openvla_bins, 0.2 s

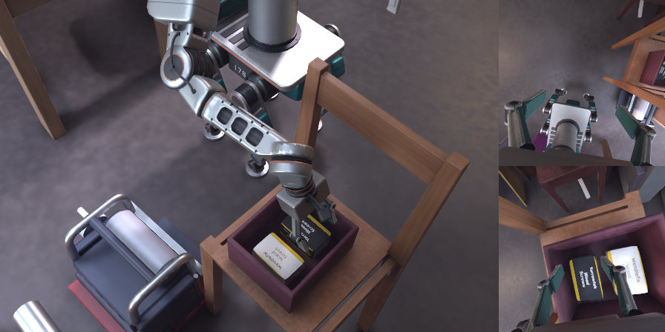R 159 152 1224, 29 62 73, -72 65 -26, 84. L 383 -398 1223, 0 56 83, -72 57 -39, 144. Camera 1765, 0 -56 -83

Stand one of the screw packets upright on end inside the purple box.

132 137 138 128 128 128 148 128 128 128 128 128 128 255
